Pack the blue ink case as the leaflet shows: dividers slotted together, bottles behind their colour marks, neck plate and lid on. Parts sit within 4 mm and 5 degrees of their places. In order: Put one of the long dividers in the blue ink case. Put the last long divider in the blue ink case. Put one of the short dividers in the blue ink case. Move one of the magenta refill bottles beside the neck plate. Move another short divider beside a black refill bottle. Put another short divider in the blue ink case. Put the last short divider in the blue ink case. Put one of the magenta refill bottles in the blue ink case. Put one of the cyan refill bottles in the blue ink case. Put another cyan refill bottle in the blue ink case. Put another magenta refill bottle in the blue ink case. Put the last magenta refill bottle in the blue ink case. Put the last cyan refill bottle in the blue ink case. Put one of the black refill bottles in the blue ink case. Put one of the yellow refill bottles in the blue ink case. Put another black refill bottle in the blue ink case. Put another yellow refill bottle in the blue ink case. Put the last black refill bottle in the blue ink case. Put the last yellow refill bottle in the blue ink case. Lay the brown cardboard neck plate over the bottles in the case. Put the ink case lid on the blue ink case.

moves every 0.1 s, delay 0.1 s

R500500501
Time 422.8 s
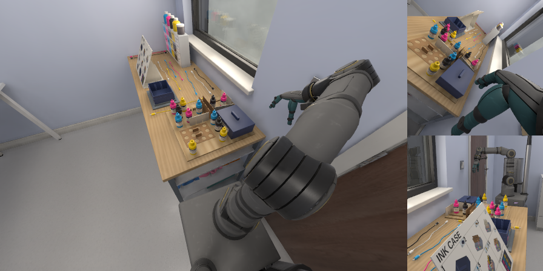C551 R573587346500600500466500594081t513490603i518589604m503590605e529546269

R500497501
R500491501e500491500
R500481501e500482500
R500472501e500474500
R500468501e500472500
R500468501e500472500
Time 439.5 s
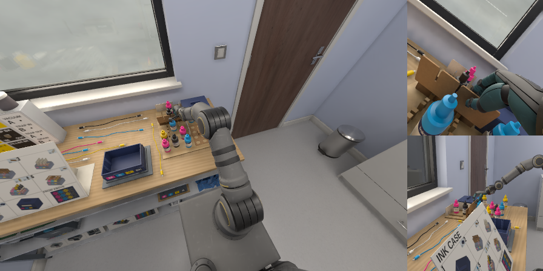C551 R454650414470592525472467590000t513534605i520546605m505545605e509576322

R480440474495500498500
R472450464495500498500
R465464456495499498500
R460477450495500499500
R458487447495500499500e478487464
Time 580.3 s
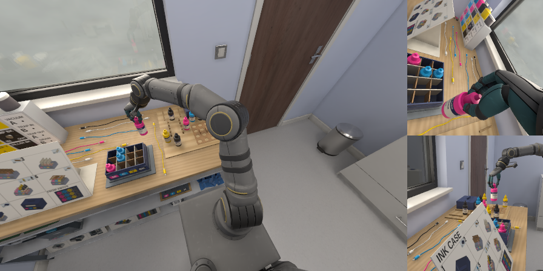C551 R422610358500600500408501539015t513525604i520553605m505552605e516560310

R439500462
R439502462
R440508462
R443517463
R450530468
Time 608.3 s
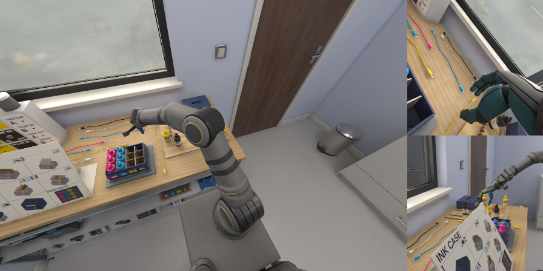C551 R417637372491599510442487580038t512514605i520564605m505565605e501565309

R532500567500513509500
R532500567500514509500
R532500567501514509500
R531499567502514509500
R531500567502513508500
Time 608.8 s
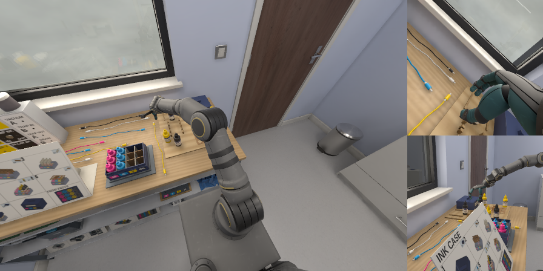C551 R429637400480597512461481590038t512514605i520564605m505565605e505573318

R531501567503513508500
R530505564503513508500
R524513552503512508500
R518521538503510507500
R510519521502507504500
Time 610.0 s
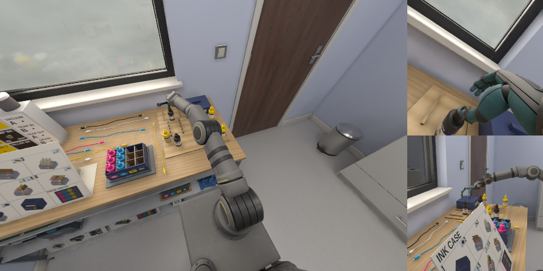C551 R442643430471593522485473595038t512514605i520564605m505565605e504595330

hold
R500511499t500505500i500495500m500496500
R501522499
R501531499501500501500t500505500i500495500m500496500
R502530499t500505500i500495500m500496500
R501520499t500505500i500495500m500496500
R501510500i500495500m500496500
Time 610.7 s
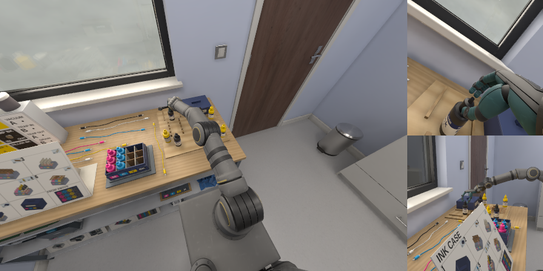C551 R442651430471593523485472595027t512519605i520558605m505560605e503598330

Rt500505500i500495500m500496500
R501501500t500499500i500499500m500496501
Rt500499500m500496501
Rm500495500
Rt501507499i500495499m500498499
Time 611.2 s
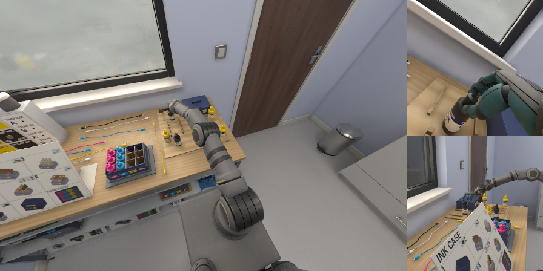C551 R442654430470593523486472595021t512521605i520555606m505554606e503598330

R501498500t501511498i499494499m500498498
R501486500m500498498
R500469498t501511497i499494498m500497498e507485500
R497451492t501510497i499494498m500496498
R493441482500501500500t501511497i499493498
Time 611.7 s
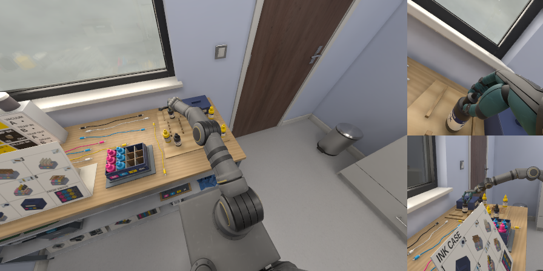C551 R442648429470593523486472595017t513524604i520553605m505553605e504596330

R485445466t501512497m500495498
R480456452
R476472441500501500500t502514496i499492498m500494498
R475484436500502500500
R474493434
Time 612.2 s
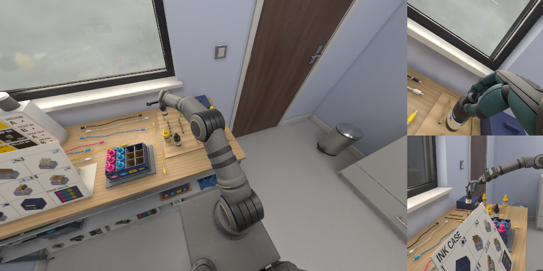C551 R435630413470593524487472595016t512525604i520553605m506553604e504576320

R473497434499502500500
R473499433
R472500433499502500500e490481464
R472500432
R472500433500502499500
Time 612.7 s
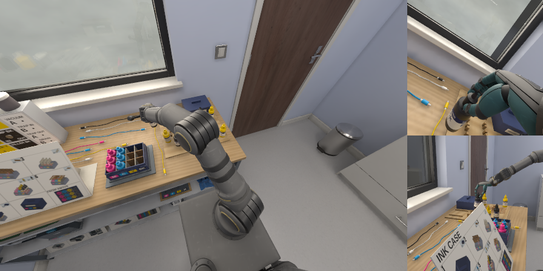C551 R424628385471593524489472595016t513524604i520553606m506553605e497563302

R472500433
R473501435
R477505444500501500500
R482508456
R489508474
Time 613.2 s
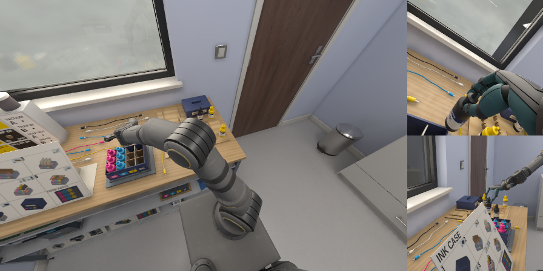C551 R413629359472593525491471595016t513524604i520553606m506553605e494559291

hold
R499501497
hold
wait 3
R502499502
hold
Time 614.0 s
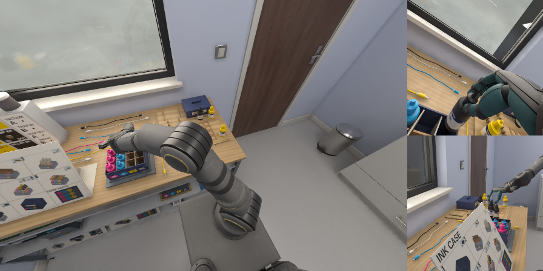C551 R411631354472593525491471595016t513524604i520553606m506553605e493560289

hold
R502500501
hold
hold
R501499500
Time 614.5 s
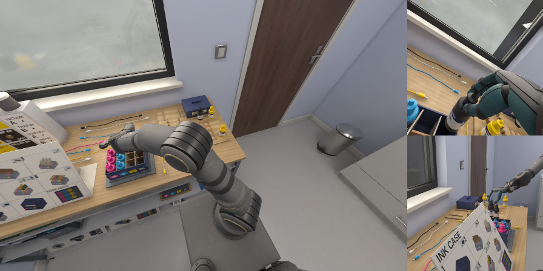C551 R411631354472593525491471595016t513524604i520553606m506553605e493560289

R501501501496501501500
R500505502491501502500m499495499
R500507504488500502500
R500507503
R501506502
R501508500499500501500
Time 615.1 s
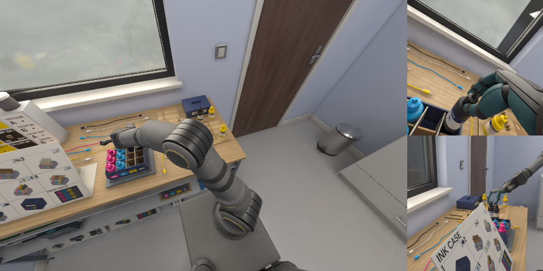C551 R411633355470594516492481598016t513525604i520553606m505553605e493560291

R501513500
R501520500
R501526500
R501529501
R501530500
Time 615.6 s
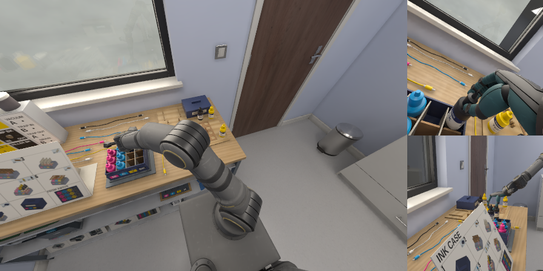C551 R411640355470594515492482598016t513525604i520553606m505553605e491562292

R501529501
R501523500
hold
hold
hold
